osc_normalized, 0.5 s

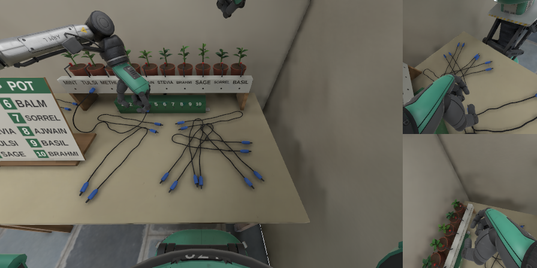R 595 -34 436, 64 39 -66, 12 -90 -42, 14, tips 17 27 106, 17 68 108, 6 43 74, -10 40 66, -21 39 60. L 493 227 188, -16 33 -93, 24 93 28, 14, tips 17 -27 106, 17 -67 107, 7 -44 74, -10 -40 66, -22 -39 60. Base. Head 0 43. Camera 136 0 491, 64 0 -77, 0 -100 0

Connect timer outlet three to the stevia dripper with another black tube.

[0.002, -0.018, -0.050, -0.030, -0.030, -0.027, 0.70, 0.000, 0.000, 0.000, 0.000, 0.000, 0.000, 0.000, 0.000, 0.000, 0.000, 0.000, 0.000, 0.000, 0.000, 0.000, 0.095, -0.010, -0.115, -0.130, 0.055, 0.544, 0.72, 0.000, 0.000, 0.000, 0.000, 0.000, 0.000, 0.000, 0.000, 0.000, 0.000, 0.000, 0.000, 0.000, 0.000, 0.000, 0.000, 0.000, 0.000, 0.000, 0.000]
